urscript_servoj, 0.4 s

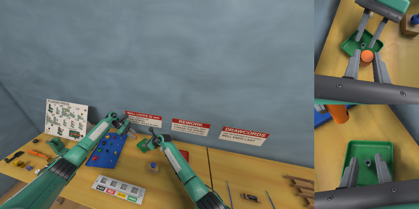R joints 33 -9 -34 62 -139 55 -41, 675 167 36, 30 68 -67, 92 -40 0, 30. L joints 43 31 -32 62 -89 88 -85, 680 242 110, -7 -74 -67, -100 9 0, 23. Torso joints 731. Camera 145 13 742, 83 10 -54, 12 -99 0
servoj([0.5782, -0.1508, -0.5895, 1.0830, -2.4319, 0.9529, -0.7136]) # right
rq_move(185) # right
servoj([0.7571, 0.5345, -0.5616, 1.0898, -1.5590, 1.5442, -1.4803]) # left
rq_move(202) # left
set_torso([0.731])

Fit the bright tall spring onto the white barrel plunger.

servoj([0.5865, -0.1648, -0.5932, 1.0304, -2.4235, 0.9177, -0.7366]) # right
servoj([0.7568, 0.5346, -0.5616, 1.0909, -1.5588, 1.5442, -1.4797]) # left
rq_move(255) # left
